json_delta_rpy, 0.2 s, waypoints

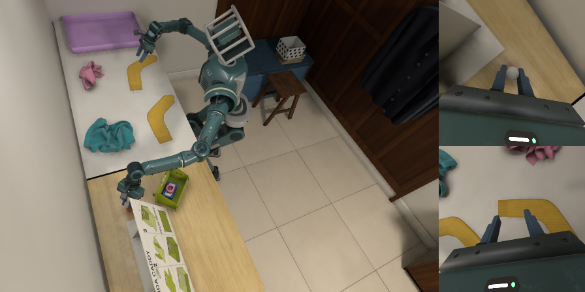R 528 -146 190, 45 23 -86, 45 -89 0, 50. L 450 736 73, 18 38 -91, 89 -46 -2, 23. Base. Camera 240 1189 1300, -15 -55 -82, -98 0 18

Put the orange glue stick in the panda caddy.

{"right": {"position": {"x": 0.2, "y": 0.7, "z": 0.5}, "rotation": {"roll": 0.1, "pitch": -0.2, "yaw": -0.2}}, "left": {"position": {"x": 0.8, "y": -0.3, "z": 33.0}, "rotation": {"roll": 0.0, "pitch": -0.1, "yaw": -0.1}, "grip": 0.16}, "base": {"forward": -0.3, "left": 0.1, "turn_left": 0.0}}
